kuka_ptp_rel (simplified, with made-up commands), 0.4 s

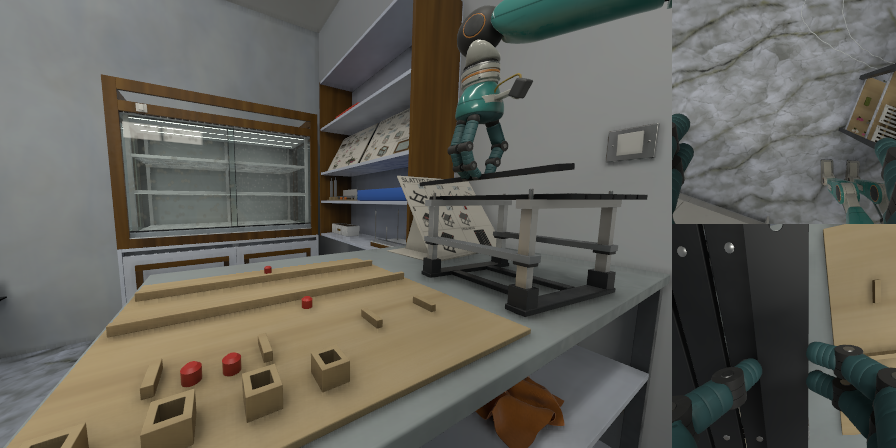R joints 83 130 -60 101 112 -98 -66, 288 -578 239, -3 -8 -100, 44 90 -9, 31, tips 0 -25 146, 12 23 146, -12 23 147. L joints 148 23 105 74 67 95 -155, 510 464 355, 26 0 -96, -1 -100 0, 126, tips 0 75 145, 12 -74 147, -12 -74 147. Torso joints 440. Base. Head -46 6. Camera 168 -66 183, 69 -71 -10, -72 -70 0

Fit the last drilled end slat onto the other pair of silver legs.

R: PTP_REL {A1 -0.05, A2 0.10, A3 -0.71, A4 -0.23, A5 -0.06, A6 0.64, A7 -1.40}
R: GRIP(16.0)
